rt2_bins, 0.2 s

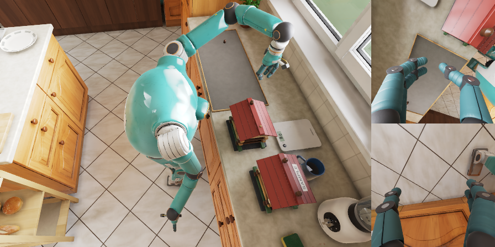R 3 -436 414, 1 1 -100, 0 100 1, 126, tips 0 -75 146, 12 74 147, -12 74 147. L 466 111 1156, 3 2 -100, -87 -50 -4, 23, tips 0 21 146, 12 -19 147, -12 -20 147. Base. Camera 73 -559 1866, 1 50 -86, 100 -3 0

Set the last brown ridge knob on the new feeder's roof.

0 128 128 128 128 128 128 0 128 128 128 128 128 128 128 128 128 129 157 122 127 128 135 208 128 128 128 128 128 128 128 128 128 128 128 128
